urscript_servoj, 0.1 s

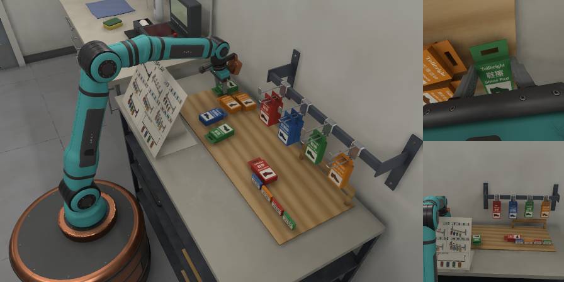R joints 5 16 92 -1 64 9, 835 -71 35, 14 -3 -99, 24 97 1, 56. Base. Camera -208 -1056 1031, 51 51 -69, 72 -69 3
servoj([0.0863, 0.2751, 1.5973, -0.0176, 1.1235, 0.1612])
rq_move(125)
set_base([0.000, 0.000, 0.0000])

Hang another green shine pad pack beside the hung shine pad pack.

servoj([0.0864, 0.2706, 1.5798, -0.0171, 1.1463, 0.1604])
rq_move(143)
